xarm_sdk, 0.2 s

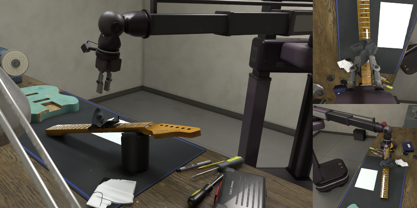R 477 -954 234, -12 -17 -98, -81 58 0, 20. Camera 1304 -842 484, -94 6 -34, 5 100 3
arm.set_servo_cartesian([476.6, -954.4, 233.9, 179.8, -11.9, -125.7])
arm.set_gripper_position(243)

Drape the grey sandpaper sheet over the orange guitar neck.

arm.set_servo_cartesian([476.7, -954.6, 241.1, 179.8, -11.6, -125.7])
